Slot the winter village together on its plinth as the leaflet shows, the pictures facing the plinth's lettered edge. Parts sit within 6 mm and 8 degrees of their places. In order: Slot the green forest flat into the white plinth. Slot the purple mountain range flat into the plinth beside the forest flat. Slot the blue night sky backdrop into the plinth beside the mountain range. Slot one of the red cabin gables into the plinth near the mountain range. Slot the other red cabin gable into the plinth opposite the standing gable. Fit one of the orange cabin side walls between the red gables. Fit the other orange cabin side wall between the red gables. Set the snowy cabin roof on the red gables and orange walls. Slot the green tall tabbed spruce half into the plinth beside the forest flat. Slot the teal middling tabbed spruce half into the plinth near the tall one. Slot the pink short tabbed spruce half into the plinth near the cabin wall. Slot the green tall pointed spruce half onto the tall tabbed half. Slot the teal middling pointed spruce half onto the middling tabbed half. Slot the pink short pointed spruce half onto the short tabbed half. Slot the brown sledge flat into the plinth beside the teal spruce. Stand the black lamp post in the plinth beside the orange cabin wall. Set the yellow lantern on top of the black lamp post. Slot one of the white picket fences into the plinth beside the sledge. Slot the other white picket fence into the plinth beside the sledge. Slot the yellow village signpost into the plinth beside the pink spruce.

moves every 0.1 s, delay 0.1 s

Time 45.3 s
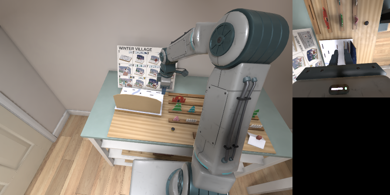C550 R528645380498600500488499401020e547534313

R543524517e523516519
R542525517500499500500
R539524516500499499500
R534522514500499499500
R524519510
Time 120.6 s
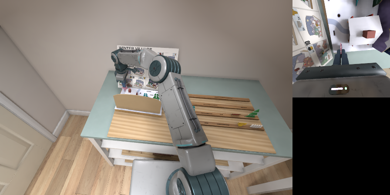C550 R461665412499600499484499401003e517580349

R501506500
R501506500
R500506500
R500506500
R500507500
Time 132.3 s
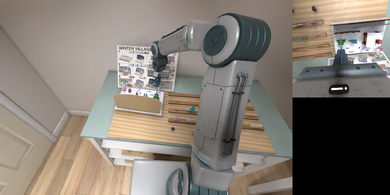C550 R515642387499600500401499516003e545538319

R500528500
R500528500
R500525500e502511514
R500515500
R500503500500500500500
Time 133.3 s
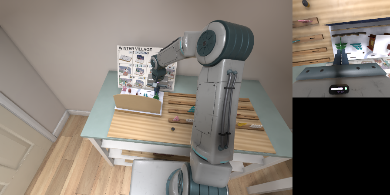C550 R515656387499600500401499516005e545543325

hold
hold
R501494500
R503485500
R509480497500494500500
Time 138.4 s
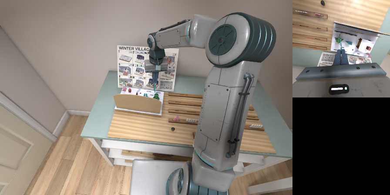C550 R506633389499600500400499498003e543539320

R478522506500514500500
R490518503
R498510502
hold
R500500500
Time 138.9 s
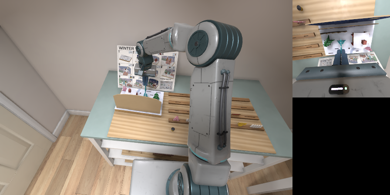C550 R498641392499600500401499516003e539543325

hold
R500500500
R500501499
R500503499
R500504500
R500506500
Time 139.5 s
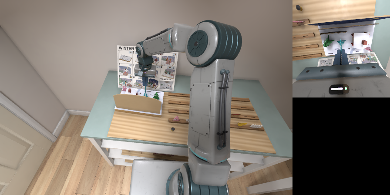C550 R498642392499600500401499515003e539543326

R501506500
R501507500
R500512500
R500518500
R500523500
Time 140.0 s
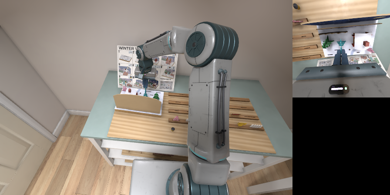C550 R498648392499600500401499516003e539545328

R500526500
R500528501
R500527501
R500516500
hold
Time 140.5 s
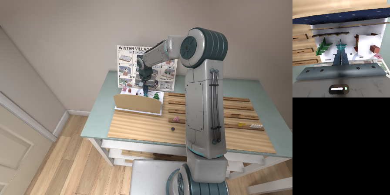C550 R498660392499600500401499515003e537550333

hold
R500501500500500500512
hold
hold
hold
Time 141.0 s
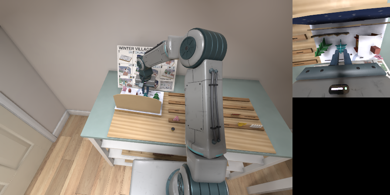C550 R498660392499600500401499516015e537550333

R501495500
R502486499
R506478497500497500500
R513473493500491500500e516485486
R523476489500481500500e523484483
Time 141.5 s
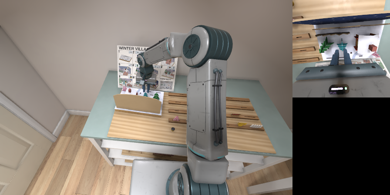C550 R500653391499600500400499510015e541546329

R533482484500472500500
R538490480500466500500
R540496477500464500500
R540502474499463500500
R537508472499463500500
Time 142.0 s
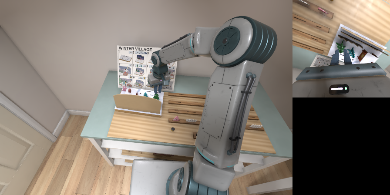C550 R520648380499600500412499452015e555538318

R534513471500464500500
R533518469500464500500e527498485
R531521468500464500500e527501488
R529524469500464500500e526503490
R525523472500466500500
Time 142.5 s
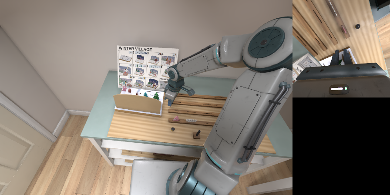C550 R537658364499600500461499408015e569537310

R520520477500471500500
R515516483500479500500
R511514488
R507510492
hold
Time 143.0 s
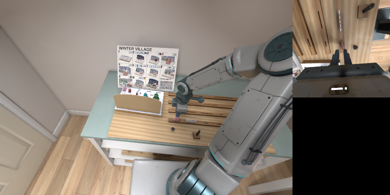C550 R545666356499600500491500400015e575539309

R501501499
hold
hold
R500504500
R500508500
R500510501
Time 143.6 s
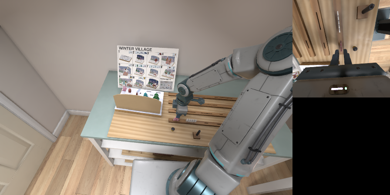C550 R545668355499600500490500400015e575540311

R500509500
R500506500
R500503500500500500486
hold
hold
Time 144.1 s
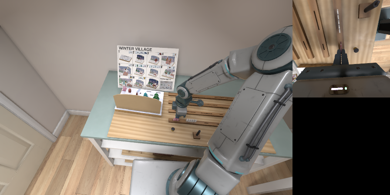C550 R545671356499600500490500400003e575541313

hold
R500498500
R500490500
R499480500
R497467503
R494458506
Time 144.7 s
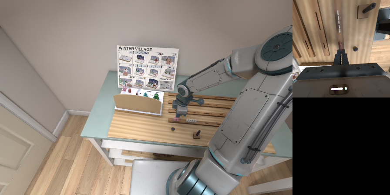C550 R545665356499600500490500400003e574537307

R488453510
R481454515500502500500e489488484
R473460521500513500500e485493497
R468468526500525500500
R462477530499530500500
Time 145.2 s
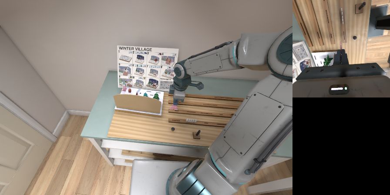C550 R535642363499600500478500403003e566532301

R460484532500529500500
R458491533500527500500
R458496533500526500500
R457498533500527500500
R457499533501527500500
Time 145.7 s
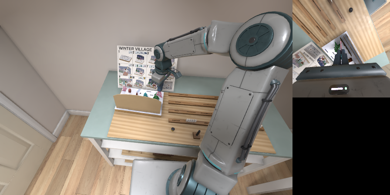C550 R513636380500600499433499426003e554537317

R457498532501529500500
R457499532501530500500
R456499532501528500500e470523528
R456500531501525500500
R455501530501522501500
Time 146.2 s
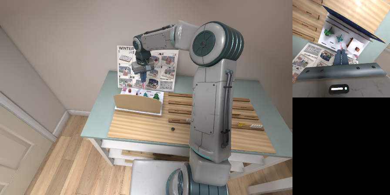C550 R490635397500600499405499469003e538549332

R454503528501520501500
R454507525500522500500
R457512522500524500500
R466521517501519500500
R476526512501511500500
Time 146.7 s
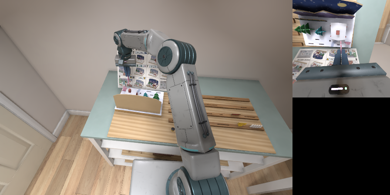C550 R467639410499600499400499509003e518566342

R488525506
R495520503
R499510501
R500503500
hold
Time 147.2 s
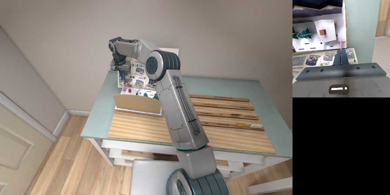C550 R461649412499600500401499515003e514572344

hold
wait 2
R500501499
R500503498
R500505498
R500505499
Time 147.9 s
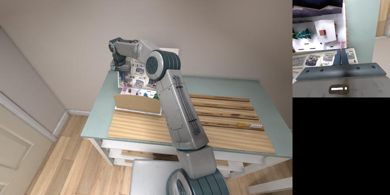C550 R461650412499600499401499515003e514571344

R500505500
R500506501
R500508501
R500511501
R501517500
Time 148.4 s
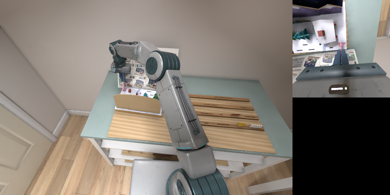C550 R461654412499600500401499515003e514573345

R501522500
R500524501
R500522501
R500513500
R500503500
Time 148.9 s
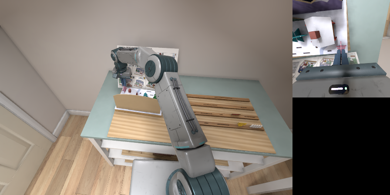C550 R462664412499600499401499515003e513577347

hold
hold
hold
R500501500500500501512
hold
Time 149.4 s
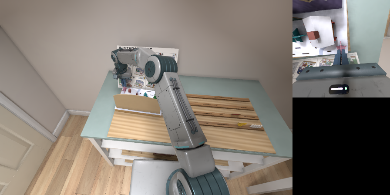C550 R461664413499600500401499515015e513577347

hold
R500500500500500500497
hold
hold
R501496499
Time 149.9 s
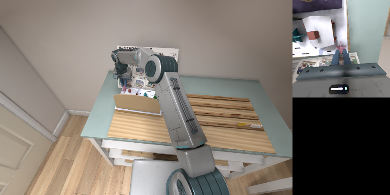C550 R461664413498600500401499515012e513577347

R503487499e506493498
R512478498500502500503e512484496
R524475495500505500500e520475493
R537480492500508500500
R547489490500512500500
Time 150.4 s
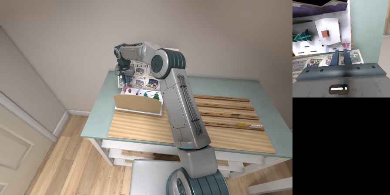C550 R471655411499600500402499522015e521567344

R552497488500514500500
R553502488500514500500
R554505488499513500500
R554506488499513500500
R553506487500512500500e528485488
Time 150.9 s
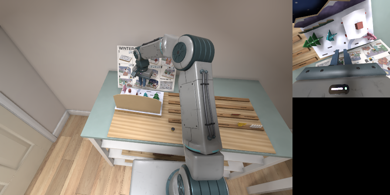C550 R499656404499600500411499545015e536555337

R552505486500511500500
R553505486500511500500
R553505487499511500500
R553505486499511500500
R552505486500511500500
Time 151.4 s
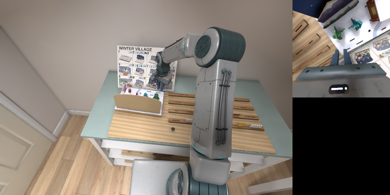C550 R527659398498600500422499562015e550548330

R552506485500512500500
R553506485500514499500e523495489
R553506485499515499500
R552505485500515500500
R552505485500514500500
